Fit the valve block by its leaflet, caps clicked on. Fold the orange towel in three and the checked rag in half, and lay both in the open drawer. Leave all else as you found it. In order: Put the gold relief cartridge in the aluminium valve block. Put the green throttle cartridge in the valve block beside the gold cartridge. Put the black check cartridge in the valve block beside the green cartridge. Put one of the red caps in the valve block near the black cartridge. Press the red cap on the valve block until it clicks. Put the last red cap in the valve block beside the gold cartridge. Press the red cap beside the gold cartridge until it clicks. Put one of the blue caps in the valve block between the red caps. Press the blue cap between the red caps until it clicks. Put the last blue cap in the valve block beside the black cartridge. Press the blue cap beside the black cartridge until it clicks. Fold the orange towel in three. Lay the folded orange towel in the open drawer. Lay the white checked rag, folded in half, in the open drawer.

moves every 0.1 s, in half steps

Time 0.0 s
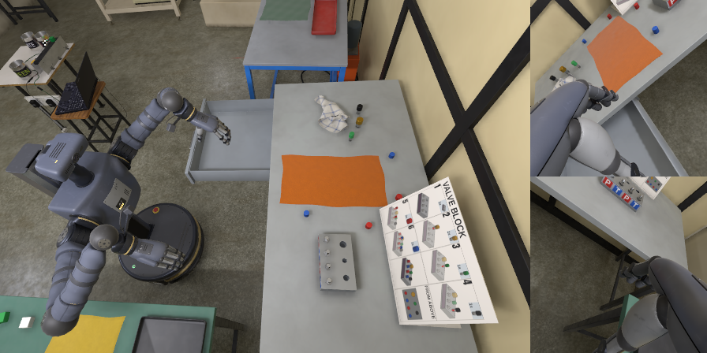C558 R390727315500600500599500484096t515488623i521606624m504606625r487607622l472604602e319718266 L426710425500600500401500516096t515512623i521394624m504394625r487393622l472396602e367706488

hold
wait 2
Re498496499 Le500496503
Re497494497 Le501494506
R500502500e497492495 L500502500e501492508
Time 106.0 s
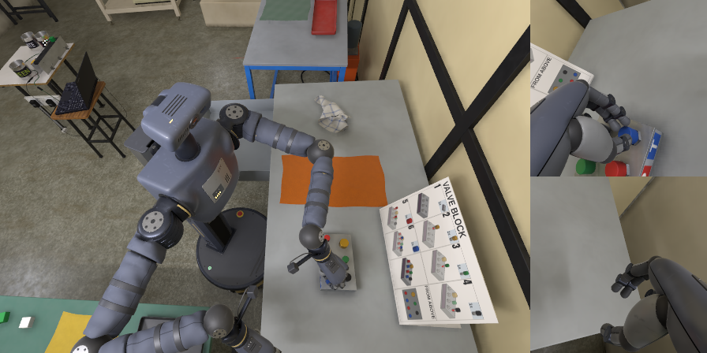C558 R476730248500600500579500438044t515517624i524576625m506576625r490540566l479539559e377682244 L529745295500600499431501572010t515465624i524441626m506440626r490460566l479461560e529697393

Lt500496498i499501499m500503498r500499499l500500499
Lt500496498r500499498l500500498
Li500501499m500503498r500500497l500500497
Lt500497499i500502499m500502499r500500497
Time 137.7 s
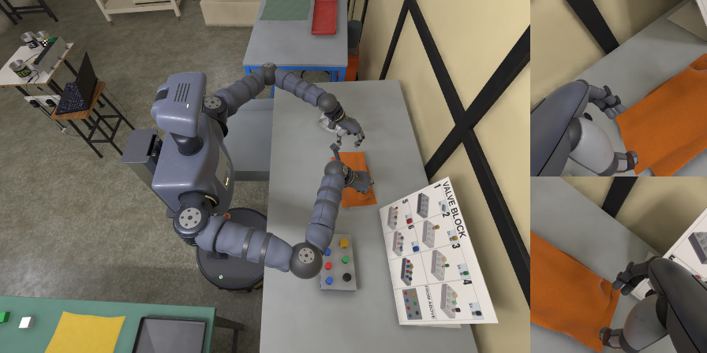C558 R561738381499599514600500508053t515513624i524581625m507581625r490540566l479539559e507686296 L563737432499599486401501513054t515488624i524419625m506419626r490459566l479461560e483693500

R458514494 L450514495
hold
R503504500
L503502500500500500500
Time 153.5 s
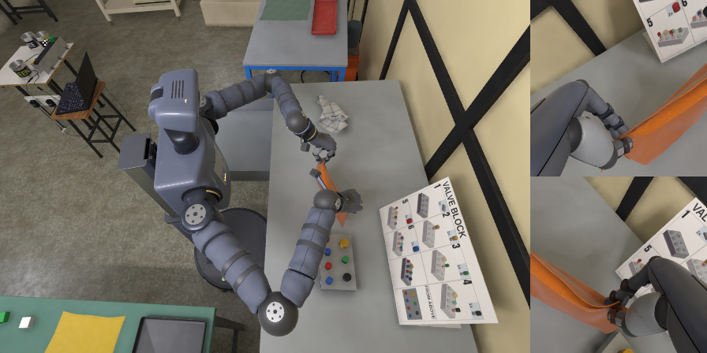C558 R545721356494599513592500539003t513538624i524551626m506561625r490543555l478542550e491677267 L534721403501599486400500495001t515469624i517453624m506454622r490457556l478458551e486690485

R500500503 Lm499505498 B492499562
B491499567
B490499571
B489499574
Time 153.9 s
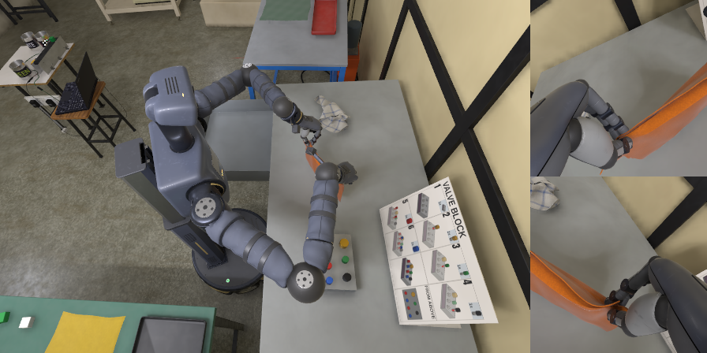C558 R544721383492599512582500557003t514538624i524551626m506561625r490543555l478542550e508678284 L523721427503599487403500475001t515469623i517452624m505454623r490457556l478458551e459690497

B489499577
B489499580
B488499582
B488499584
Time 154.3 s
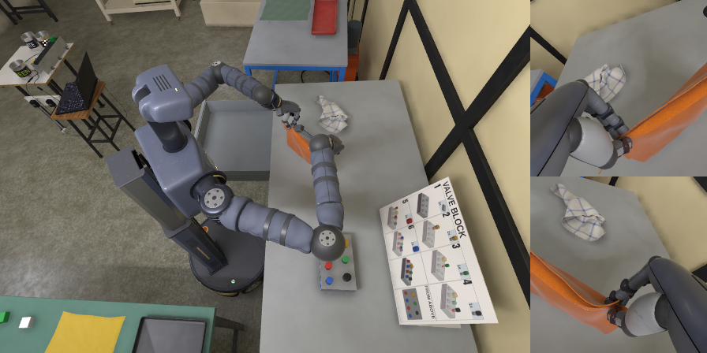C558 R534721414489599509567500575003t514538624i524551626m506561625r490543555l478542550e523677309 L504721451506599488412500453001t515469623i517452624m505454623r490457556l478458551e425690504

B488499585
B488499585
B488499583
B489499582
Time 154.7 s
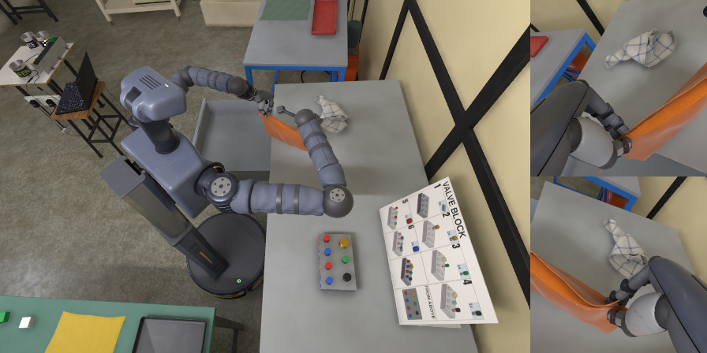C558 R517721443487599506545500589003t514538625i524551626m506561625r490543555l478542550e533677339 L478721472509599490427500432001t514469623i517452624m505454623r490457556l478458551e388690503

B489499581
B489499579
B489499575
B490499572
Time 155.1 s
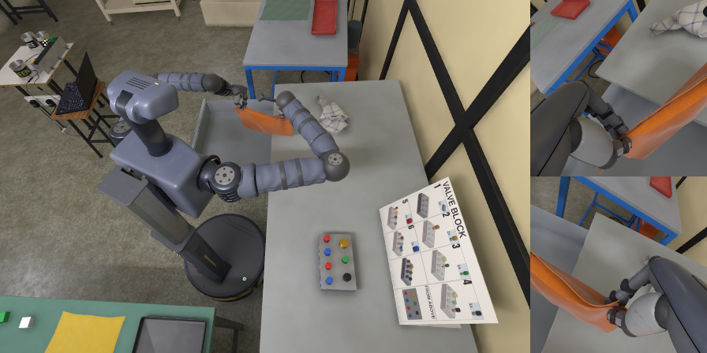C558 R494721465486599503523500597003t514538625i524551626m506561625r490543555l478542550e534677368 L450721484511599492445500417000t514469623i517452624m505454623r490457556l478458551e355690493

B490499568
B491499563
B492499557
B493499552
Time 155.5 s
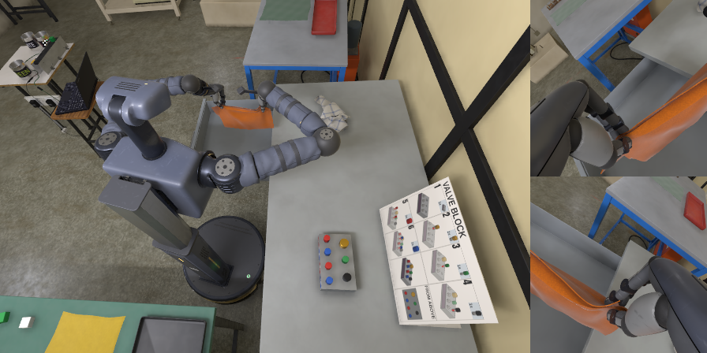C558 R472721479486599500504500600003t514538625i524551626m506561625r490543555l478542550e530677392 L425721489513599495462500407000t515469623i517452624m505454623r490457556l478458551e331690480

B494499546
R501500498 B495499540
B495499534
L503500500 B496499527
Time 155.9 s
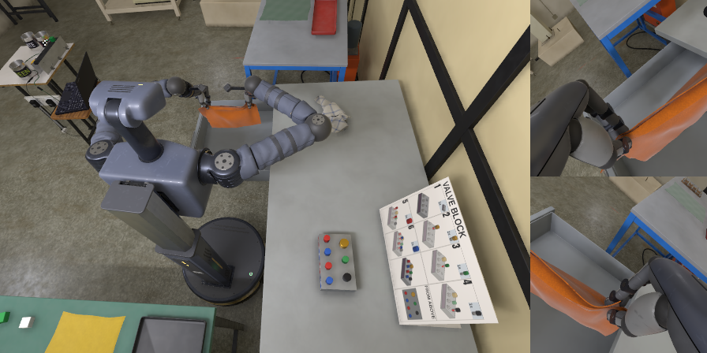C558 R457721486486599499491500600003t514538625i524551626m506561625r490543555l478542550e526677406 L409721490513599496474500403000t514469623i517452624m505454623r490457556l478458551e316690468

Lt503481494 B497499519
R503500500 B498500512
R504500498 L503500500
hold
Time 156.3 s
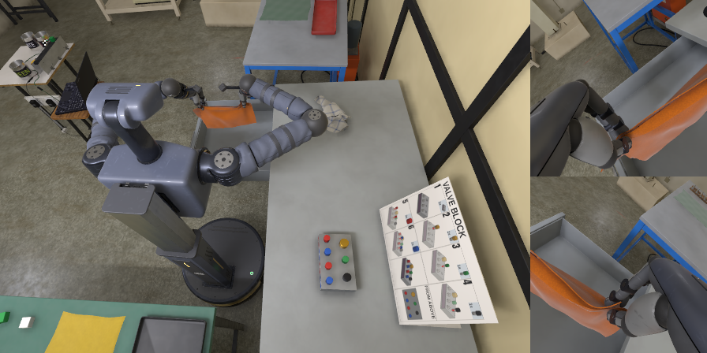C558 R452721487486599498487500599003t514538625i524551626m506561625r490543555l478542550e524678410 L404721489513599497478500402000t514468623i517452624m505454623r490457556l478458551e312690464

hold
hold
hold
hold
hold
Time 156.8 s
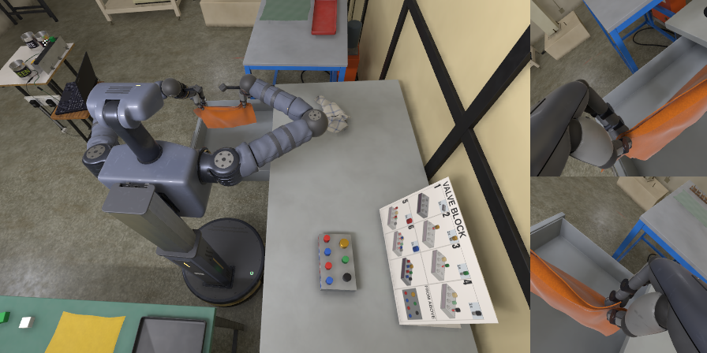C558 R452721487486599498487500599003t514538625i524551626m506561625r490543555l478542550e524678410 L404721489513599497478500402000t514468624i517452624m505454623r490457556l478458551e312690465

hold
R505544512 L506544515
R511586527500502500500 L510588529
R513606534t502512496i497491497m500497499 L514608537500502500500
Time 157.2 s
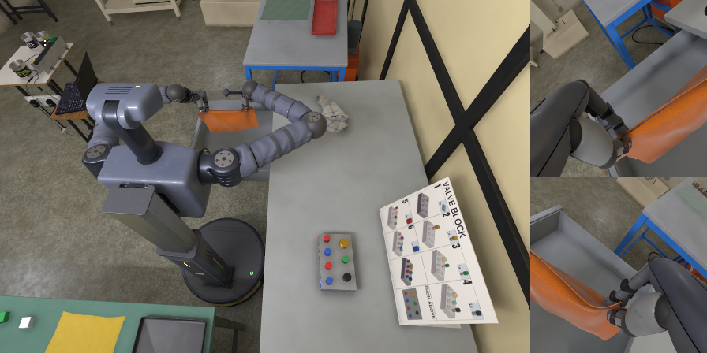C558 R454733490486599498488500599003t514538625i524551626m506561625r490543555l478542550e523681411 L406733493513599497478500403000t514468624i517452624m505454623r490457556l478458551e313695464

R513606534t502514495i497490496m500496498 L514604540e508548494
R513604531t502516494i497489496m499495498e486534520 L512604536501502498500e514546493
R513600529501502498500t503519493i497488495m499494497 L511602530501502498500e513550490
R508594509t503521492i496488495m499494497 L507596511e510548488
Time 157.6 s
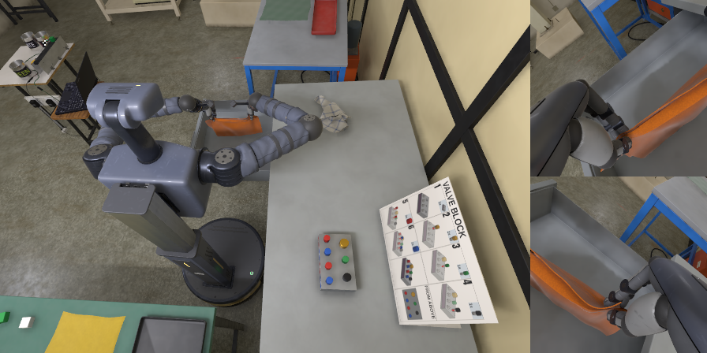C558 R456755497486599498489500599002t514538624i526549625m506559624r490543555l478542550e521689416 L408755500513599496476500403000t514468624i517452624m505454623r490457556l478458551e316705463

R506588487500502500500t503523491i495487495m500493497 L503588490e506544487
R501574464 L501576464e497540485
R498564449 L499566448
R495558437t503517494i495492497m500496499 L495558437
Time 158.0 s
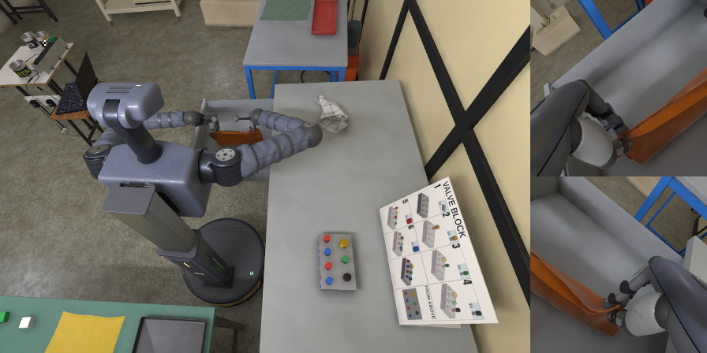C558 R456771489486599498489500599000t513538624i526547625m506559624r490543555l478542550e521696413 L409771492514599497476500403000t514468624i517452624m505454623r490457556l478458551e316714459

R496556429t503511497i496495498m500499500 L493556432
R496554429 L495556431
R496554429t503514496i496494498m499497499 L493556430e495536478
R496556429t504512496m499497499 L493556430
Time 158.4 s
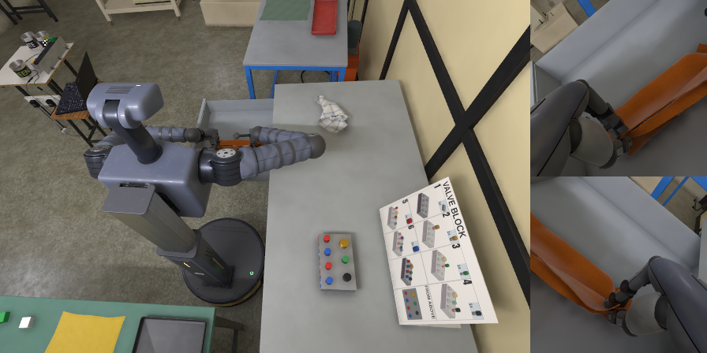C558 R455783473486599498490500599001t512538625i525549625m506560624r490543555l478542550e524703405 L407783477514599497476500403000t514468624i517452624m505454623r490457556l478458551e314723454

R496556429 L493556430
R496556429 L494556428
R496550435t504513496i497492497m500496499 L495550434e500534474
R497532459m500497499 L497532459
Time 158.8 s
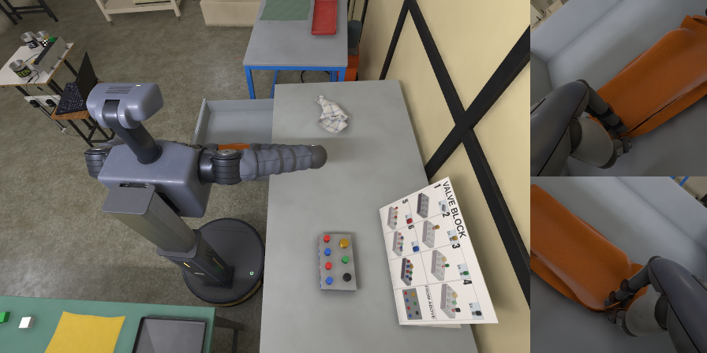C558 R454794459486599498490500599001t512538624i525550626m506559624r490543555l478542550e525709398 L406794462514599497476500403000t514468624i517452624m505454623r490457556l478458551e314732448

Rt504515495i496491496m500496498
Rt504517494i496490496m500495498
R500500500t504511496i497492497m500498499 L499500502
hold
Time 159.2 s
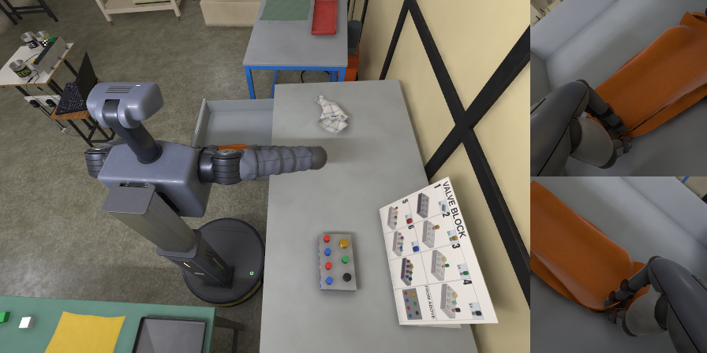C558 R454795459486599498490500599001t512538624i525550626m506559624r490543555l478542550e525709397 L406795462514599497476500403000t514468624i517452624m505454623r490457556l478458551e314733447

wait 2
Ri497493497
Rt504507498i498498499m500500499r500499502l500499501 L498500499t502486496i504506498m501500499r500501502l500501501
R500500497t503497500i501511502m500504501r500499504l501498505 L500500497t501496499i504497500m501489501r500502506l501501503
Rt503490500i500517501m500507501r500496507 Lt500504501i504483502m501481502l501502507
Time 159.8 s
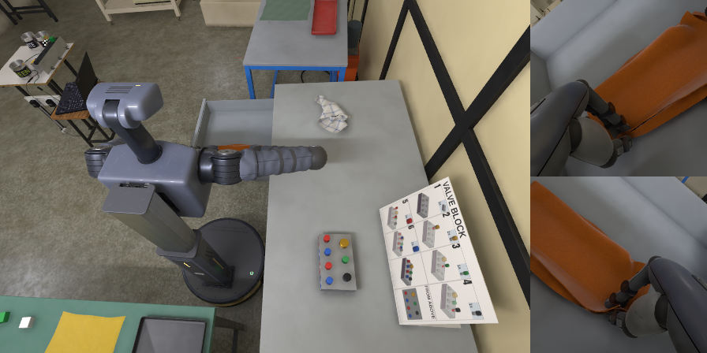C558 R454795458486599498490500599003t512537624i524550625m506561624r490542557l478540552e525709397 L406795462514599497476500403001t516467623i522451625m506451623r490458558l478459552e314733447

R500498497t503489500i500519501m500507501r500498505l501499507 L501498496t499507501i502481500m500481502r500501508
R499498494t501491500i499515499 L501498493t499508501i502483499m500488501
R498492480i500506499r500500502l500500504 L498494480t500504500i501493499r500501503l500500502
R497480469m500501500r500500502 L497482469m500498500r500500501l500500502
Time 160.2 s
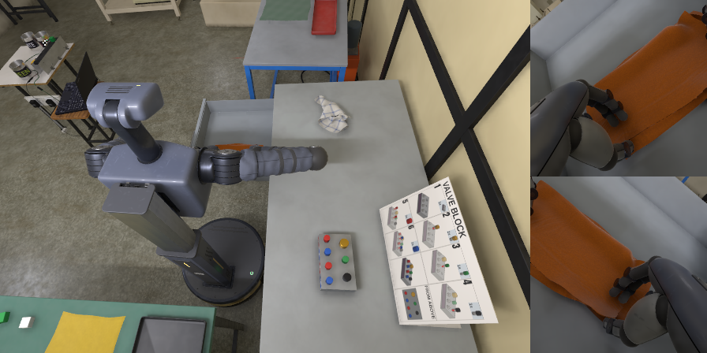C558 R454794456486599498489501599027t515526624i524569626m506567625r490540563l479539559e525709395 L406794460514599497476500403027t515474624i524432625m506432625r490460565l479461558e314733447

R500446482t500493500i500505499m500507500r500500502e514468486 L498446480t500507500i500494501m500493500r500500501
R501412506r500500502e517450496 L501410506
R502398533 L502396533
R503402547i500502500 L503402549e500444538
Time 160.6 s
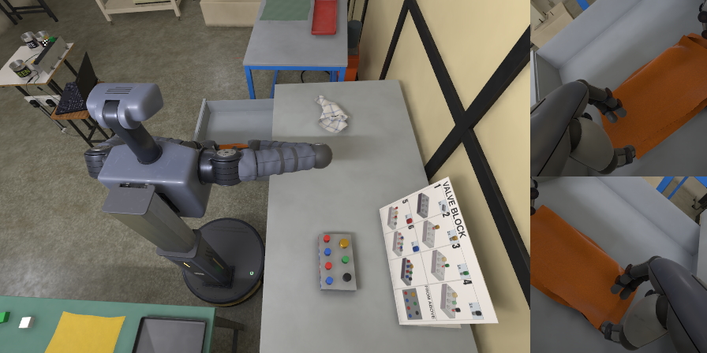C558 R454778457486599498490500599039t515520624i524573625m506574625r490540565l478539560e528700393 L406778460514599497476500403039t515480624i524426626m506426625r490460566l478461560e313728451

R513408550 L505410561e501440537
R526414547500502500500t500501500i500499500m500499500 L505418566
R539434535500516500500i500499500 L502444551498500496500
R549456522498530499500 L502472533499500492500
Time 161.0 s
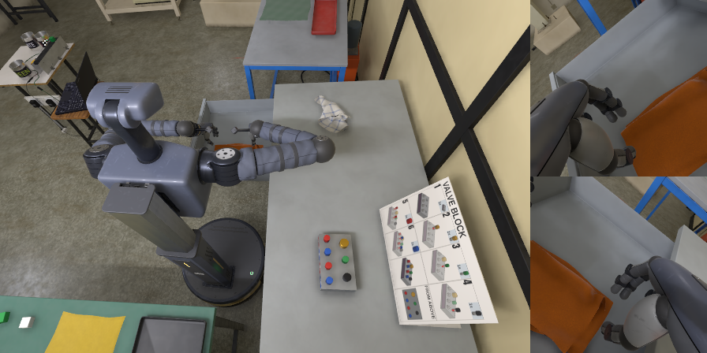C558 R460760466486599499494500600038t515520624i524573625m506574625r490540566l479539560e530693393 L407761472515599496476500403040t514481624i524426626m506425625r490460566l478461560e313717457

R560470513497536497500 L499488523502498488500
R569476507497538497500 L499490523500498487500
R576482505498538499500 L499492523499498489500
R577484504497538497500 L499494523499498489500
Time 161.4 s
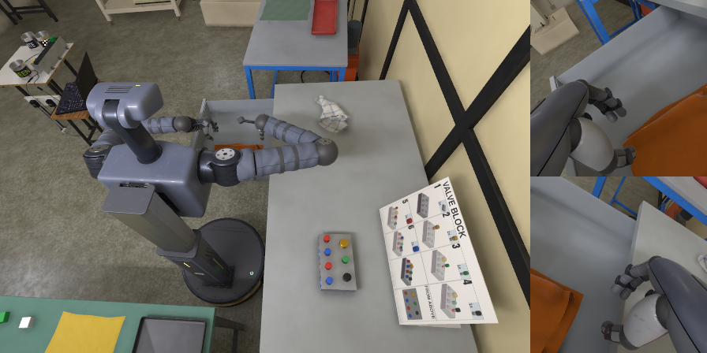C558 R474755468487599501522502598038t515521624i524573625m506573625r490540566l479539560e531690387 L407759477523597496477502403040t514481624i524426626m506425625r490460566l478461560e309717456

R579482505497538497500 L501494524500498487500
R576482505497538497500 L500496526500500487500
R576482505498538496500 L500496526499500489500
R576482505498538496500 L500496526499498489500
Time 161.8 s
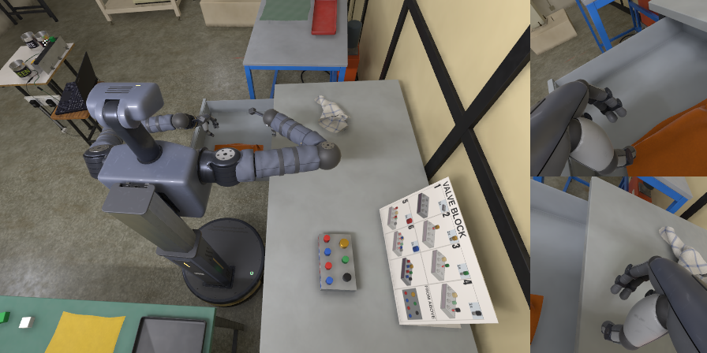C558 R491751469490599502549504587038t515521624i524573625m506573625r490540566l479539560e532688383 L408758483531595496478503402040t514481624i524426626m506425625r490460566l478461560e306717454

R576482505497538497500 L500496526499498489500e490496497
R576482505497538497500 L500498526502498488500e490496497
R576482505497538497500 L501498527502498488500
R576482505497538497500 L500498526499498489500
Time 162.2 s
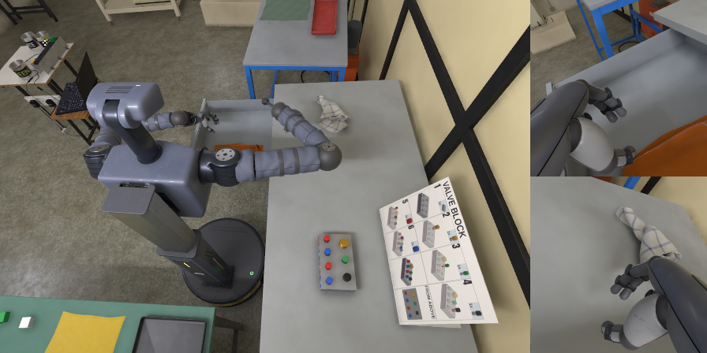C558 R508747471492600502572504570038t515521624i524573625m506573625r490540566l479539560e532687381 L408757489539592497480505402040t514481624i524426626m506425625r490460566l478461560e304717453

R577482504498538496500 L500496526499498489500
R577484504498538496500 L500496526500498487500
R576482505497538497500 L500498526500500487500
R576482505497538497500 L500498526499500489500
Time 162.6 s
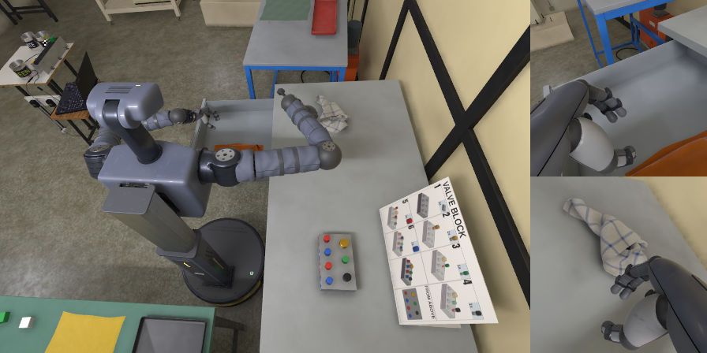C558 R524743472494600503588504546038t515521624i524573625m506573625r490540566l479539560e532686382 L409756494547588496481506402040t514481624i524426626m506425625r490460566l478461560e302718452

R576482505497538497500e500494516 L500498528499498489500
R576482505498538496500e498492522 L500498528499498489500
R576482505498538496500 L500498526499498489500
R576484505497538497500 L500496526500498487500
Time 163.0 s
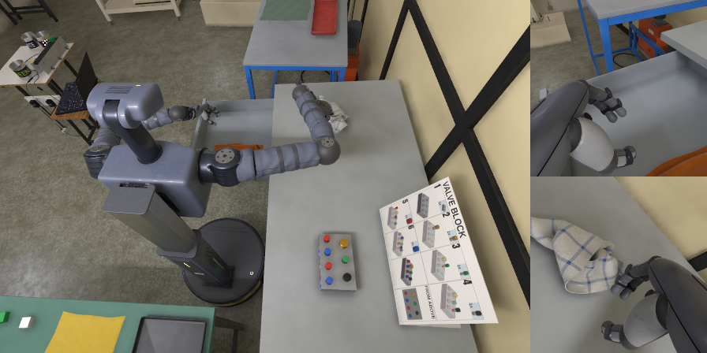C558 R541740473496600502598503519038t515521624i524573625m506573625r490540566l479539560e532685387 L409756500554584496483506402040t514481624i524426626m506425625r490460566l478461560e302718451

R576482505497538497500 L500498526500498487500
R576482505498536496500 L500498526500498490500
R576482505498536496500 L501498527500498490500
R577482507497538497500 L502496525499498489500
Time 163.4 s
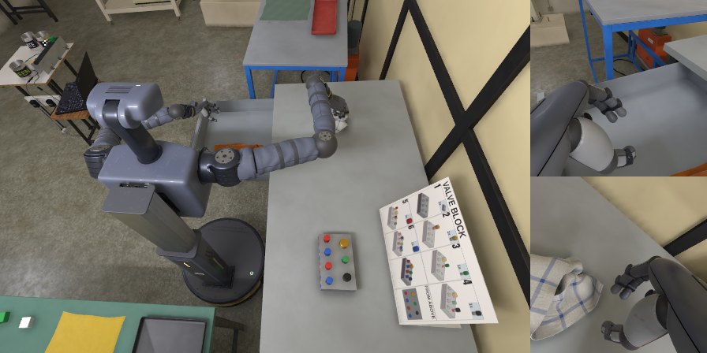C558 R558736474498600501600502491038t515521624i524573625m506573625r490540566l479539560e530686394 L409755506561579497485508402040t514481624i524426626m506425625r490460566l478461560e302719451

R577482507497538497500 L500498526499498489500
R570484506498536496500 L500498526500498490500
R543490501500522497500 L500498516501500493500
R516496500
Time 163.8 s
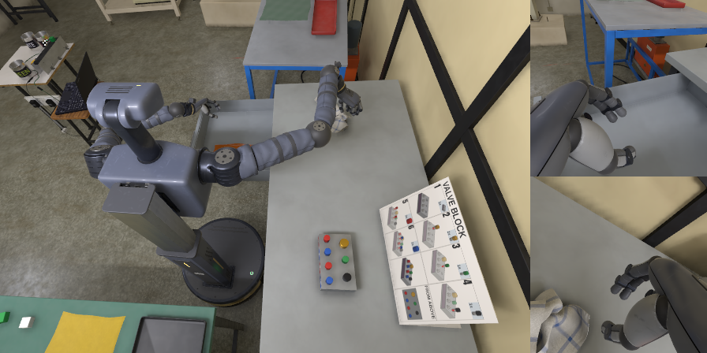C558 R572733475499600500595501468038t515521624i524573625m506573625r490540566l479539560e526686405 L410755511567574497486509401040t514481624i524426626m506425625r490460566l478461560e302720451

hold
hold
hold
R499500502
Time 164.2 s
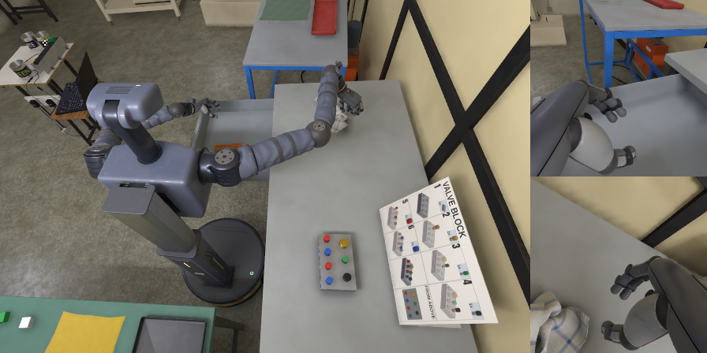C558 R572733475500600500595500468038t515521624i524573625m506573625r490540566l479539560e526686405 L410754511567574497486509401040t514481624i524426626m506425625r490460566l478461560e302720451

R496500502 L499502502
hold
hold
hold
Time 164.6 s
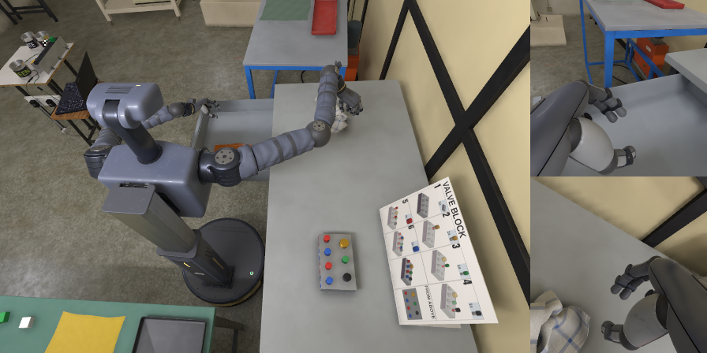C558 R572733475500600500595500468038t515521624i524573625m506573625r490540566l479539560e526686405 L410755511567574497486509401040t514481624i524426626m506425625r490460566l478461560e302720451

R498546493508508496500t500502500i500499500m500499500e505508481
R496590486519514492500t501509498i500496499m500496499r500500499l500500498e511522468 Le497494503
R496602483519512492500t500503500i500499500m500499500r500500501l500500499e510530469
R496588489514508496500t500510498i499495499m500495499r500501498l501500498e504526483
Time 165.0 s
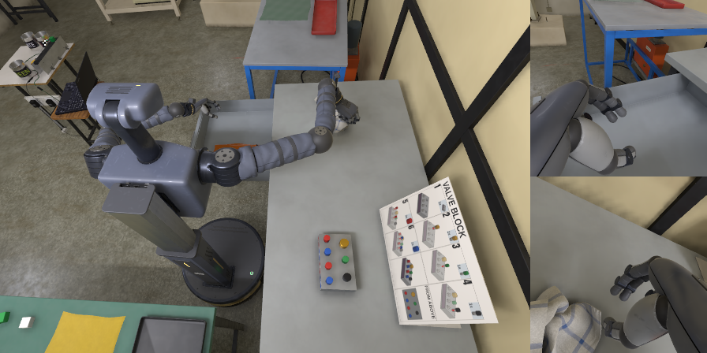C558 R571748474504599509592500461029t516526623i524570625m506571625r490540565l478539559e528690400 L410755511567574497486509401040t514481624i524426626m506425625r490460566l478461560e302719451

R497572495507504498500t499496501i500501501m500501501r500500501l501500501e498522499
R498556499e496518505 L497500500
R500530500m500502501
hold
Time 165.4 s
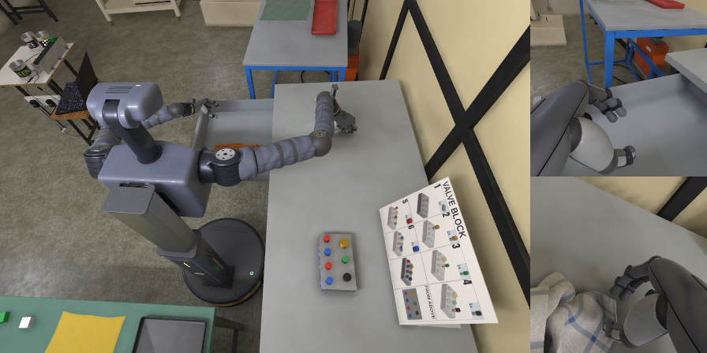C558 R571760473506599512591500460033t515523624i524571626m506571625r490540566l479539560e527693400 L409755511567574497486509401040t514481624i524426626m506425625r490460566l478461560e302719451

hold
Rt500505500i500495500m500495500
Ri500494500
R499500502t500505500i500494500m500494500
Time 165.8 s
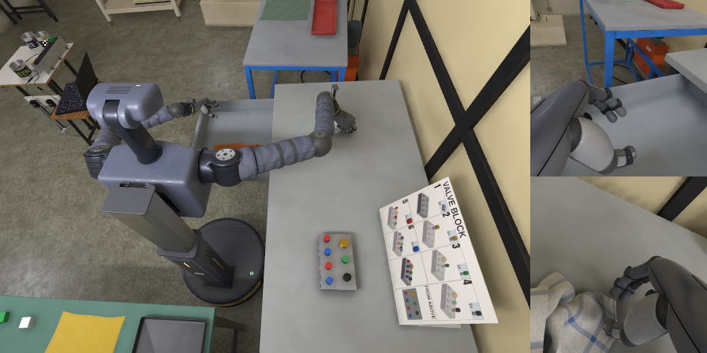C558 R571760473506599512592500460027t515526624i524567626m506568626r490540566l479539560e527693400 L409755511567574497486509401040t514481624i524426626m506425625r490460566l478461560e302719451

Rt500504500i500494500m500494500
Rt500504500i500494500m500495500
Rt500504500i500494500m500494500
Rt500504500i500494500m500494500
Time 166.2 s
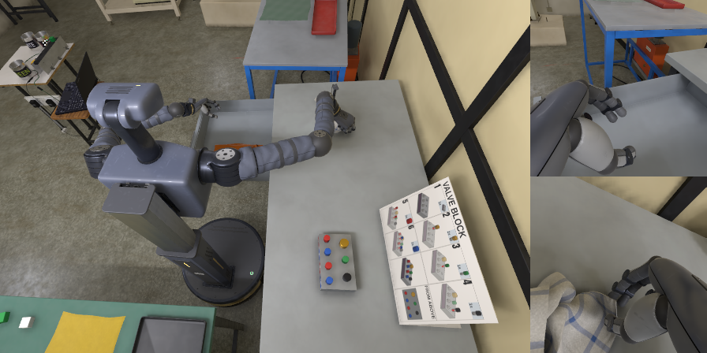C558 R571760473506599512592500460015t515531624i524560626m506561626r490540566l479539560e527693400 L409755511567574497486509401040t514481624i524426626m506425625r490460566l478461560e302719451

Rt500504500i500494500m500494500
Rt500504500i500494500m500494500
Rt500504500i500493499m500494499
Rt500505500i500493499m500494499
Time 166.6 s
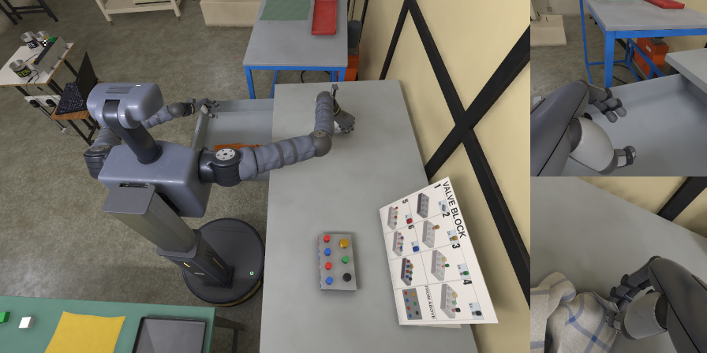C558 R571760473506599512592500460005t515535624i524554626m506555626r490540566l479539560e527693400 L409755511567574497486509401040t514481624i524426626m506425625r490460566l478461560e302719451

Rt500505500i500494499m500495500
Rt500505500m500495500
Rt500507500
Rt500506499m500498499
